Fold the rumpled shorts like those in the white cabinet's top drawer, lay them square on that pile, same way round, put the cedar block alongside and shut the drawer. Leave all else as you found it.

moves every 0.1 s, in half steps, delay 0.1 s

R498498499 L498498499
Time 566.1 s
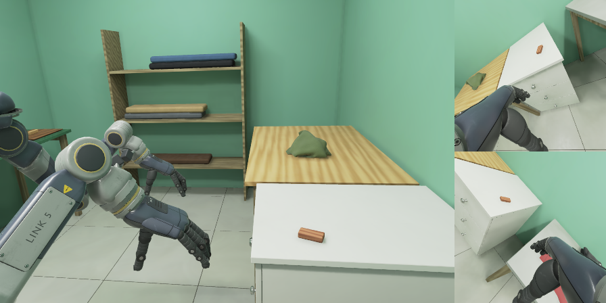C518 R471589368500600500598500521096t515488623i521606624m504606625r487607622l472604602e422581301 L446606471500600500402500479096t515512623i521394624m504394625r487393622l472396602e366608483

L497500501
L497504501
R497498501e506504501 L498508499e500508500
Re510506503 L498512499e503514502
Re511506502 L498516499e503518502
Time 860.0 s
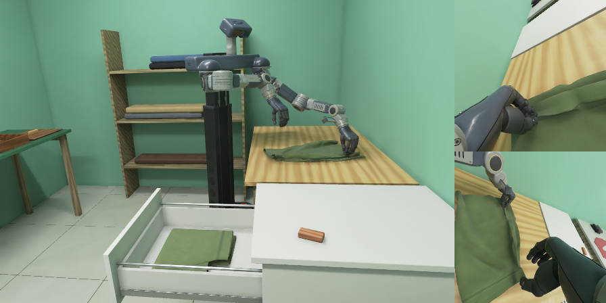C518 R565590646493600506574509433037t515521625i521573625m504573625r488573622l472575609e492529606 L653630637500600500463500593000t516461625i521450626m506450626r487453622l473451609e612576732

L500482488501502498500
L501486482
L503492479
L504496477
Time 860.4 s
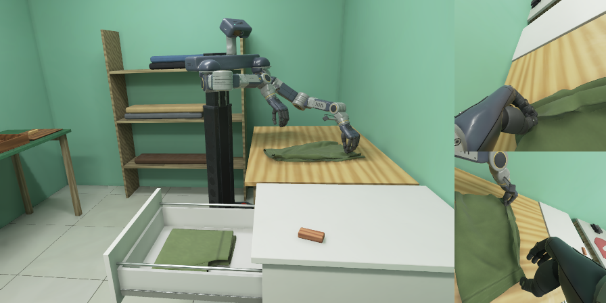C518 R565590646493600506574509433037t515521625i521573625m504573625r488573622l472575609e492529606 L654627634500600501464500593000t516461625i521450626m506450626r487453622l473451609e612573728

L503498479
L503498479
L501498478
L503500479
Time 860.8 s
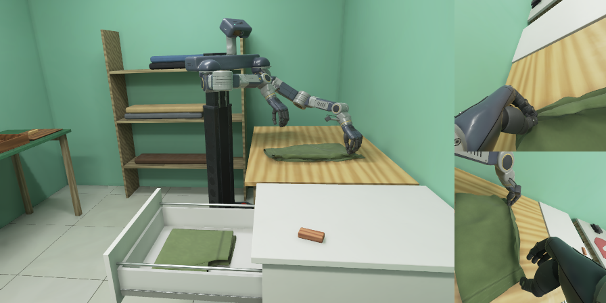C518 R565590646493600506574509433037t515521625i521573625m504573625r488573622l472575609e492529606 L655627629500600501464499593000t516461625i521450626m506450626r487453622l473451609e611570721

L503504479
L500508484
L500506488498500499500
L500506493
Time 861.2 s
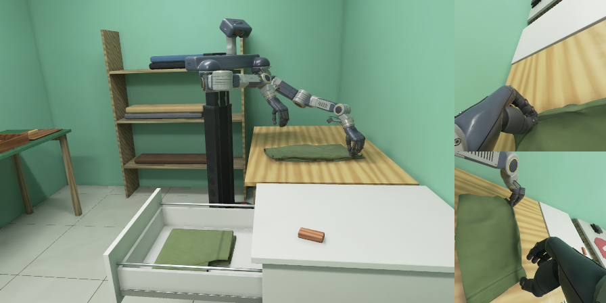C518 R565590646493600506574509433037t515521625i521573625m504573625r488573622l472575609e492528606 L656629624500600501464499593000t516461625i521450626m506450626r487453622l473451609e609568715

L500504496
hold
hold
hold
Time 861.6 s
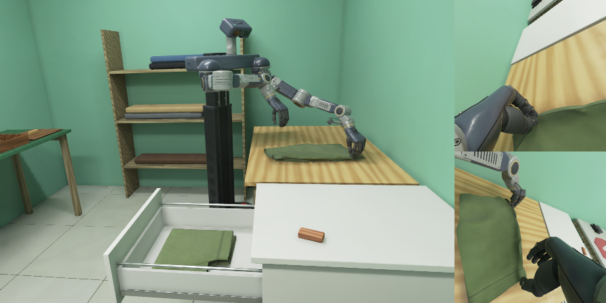C518 R565590646493600506574509433037t515521625i521573625m504573625r488573622l472575609e492528606 L656630623500600500464500593000t516461625i521450626m506450626r487453622l473451609e608568714

hold
hold
L497498505
hold
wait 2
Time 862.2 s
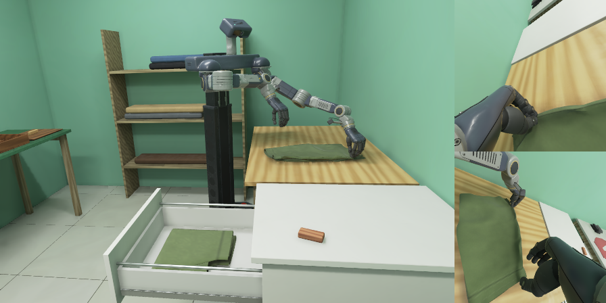C518 R565590646493600506574509433037t515521625i521573625m504573625r488573622l472575609e492529606 L656630623500600500464500593000t516461625i521450626m506450626r487453622l473451609e609568714

hold
L497500501
L498500499
L499500497
L499500497
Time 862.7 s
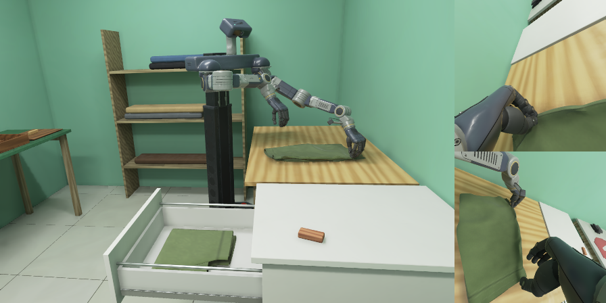C518 R565590646493600506574509433037t515521625i521573625m504573625r488573622l472575609e492529606 L657630623500600500464500593000t516461625i521450626m506450626r487453622l473451609e608567713

L498500496
L499500497
L499500497
L498500499500498500500
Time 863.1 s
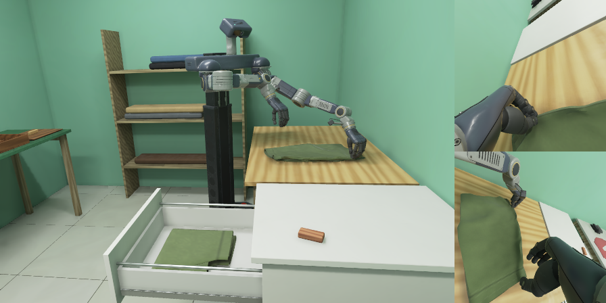C518 R565590646493600506574509433037t515521625i521573625m504573625r488573622l472575609e492529606 L657631621500600500464500593000t516461625i521450626m506450626r487453622l473451609e607566711

hold
L496498502500500500500
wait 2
Lt503468484
L497498501t502478490i499511495m498504497r500495500l499495501
L498498499t500497497i500495499m499491499r500490500l498489501
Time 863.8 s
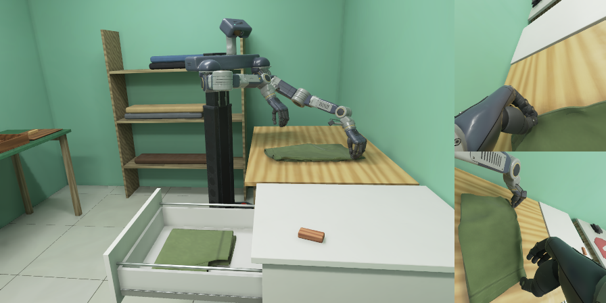C518 R565590646493600506574509433037t515521625i521573625m504573625r488573622l472575609e492529606 L657631621500600500464500593000t516461625i521450626m506450626r487453622l473451609e607566710

L498496496t499511500i500486501m498485500r500482500l499481501
L498496496t499515500i499483499m500487499r500487500l501485499
L498496496m499489500r500492500l501490499
L498496499t500506500i500494499r500495500l501496499
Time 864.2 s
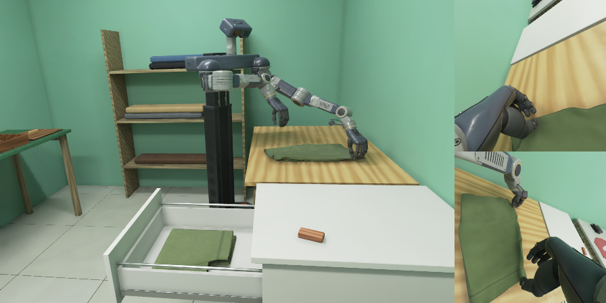C518 R565590646493600506574509433037t515521625i521573625m504573625r488573622l472575609e492529606 L657631620500600500464500593020t515471624i521436625m504437625r487436622l472433610e605564706

L497496501i500499500
hold
hold
hold
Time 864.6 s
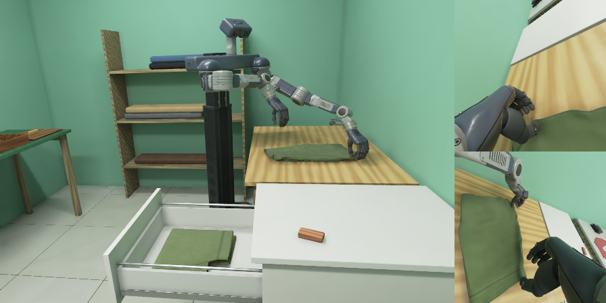C518 R565590646493600506574509433037t515521625i521573625m504573625r488573622l472575609e492528606 L657631619500600500464500593027t515474624i521433625m504432625r487432622l472430609e605563705

hold
hold
L495496504
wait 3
L496484502t500505500i500495500m500496500r500495500l500495500
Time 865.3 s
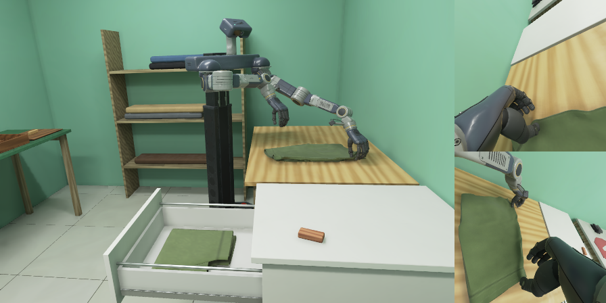C518 R565590646493600506574509433037t515521625i521573625m504573625r488573622l472575609e492528606 L657631619500600500464500593027t515474624i521433625m504432625r487432622l472430609e605563706

L497470498t500510500i500490500m500490500r500489500l500489500
L496454500
L495442504498500499500
L491442523497496501500
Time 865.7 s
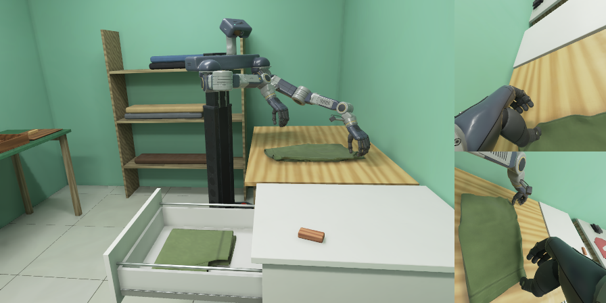C518 R565590646493600506574509433037t515521625i521573625m504573625r488573622l472575609e492528606 L657622618501600500463501593046t515483624i521423625m504423625r487422622l472420609e608563710

L486446540497494501500e538514570
L481452553497492501500
L475456567498494499500
L473460579498494499500
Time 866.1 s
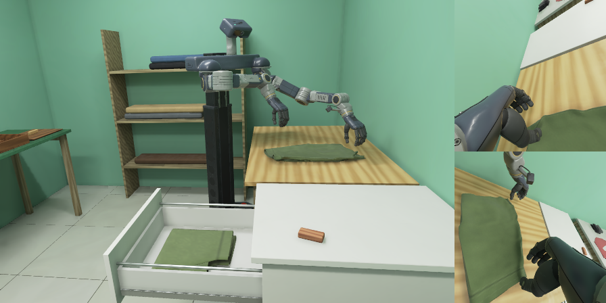C518 R565590646493600506574509433037t515521625i521573625m504573625r488573622l472575609e492529606 L654612627501600498459503591047t515484624i521423625m504422625r487422622l472420609e614566723

L473464583497494501500
L472468585497494501500e504522581
L470470584498494499500
L470470584500494500500
